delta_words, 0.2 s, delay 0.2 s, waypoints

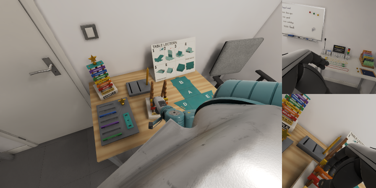R 84 532 333, -6 95 30, -14 -30 94, 20, tips 15 29 124, 21 64 125, 4 64 125. L -593 134 -140, -61 64 46, 63 4 77, 96, tips 15 12 123, 21 -106 124, 4 -106 125. Base. Head -42 51. Camera 1479, 0 77 63, 100 0 0

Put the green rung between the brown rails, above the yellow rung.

R left 46 down 25 near 22 tipaway 1 ccw 3 tipleft 2 open 1t500500500i500500500m500500500 L left 1 down 1 tipaway 0 B500499500
